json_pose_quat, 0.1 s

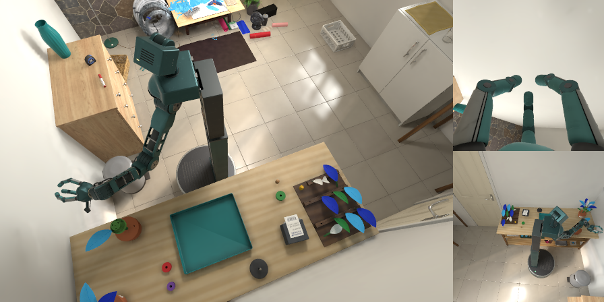R 662 247 376, 95 -31 4, -2 7 100, 28, tips 0 -23 153, 20 11 153, -19 11 152. Base. Camera -27 718 1478, -9 -39 -92, -97 24 -1
{"arm": {"position": [0.662, 0.247, 0.376], "rotation": [0.597, 0.547, 0.423, 0.406], "gripper": 0.028, "thumb": [0.000, -0.023, 0.153], "index": [0.020, 0.011, 0.153], "middle": [-0.019, 0.011, 0.152]}, "base": [0.000, 0.000, 0.000]}

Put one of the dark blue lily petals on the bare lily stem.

{"arm": {"position": [0.662, 0.247, 0.377], "gripper": 0.029, "index": [0.020, 0.012, 0.153]}, "base": [-0.030, 0.000, 0.009]}
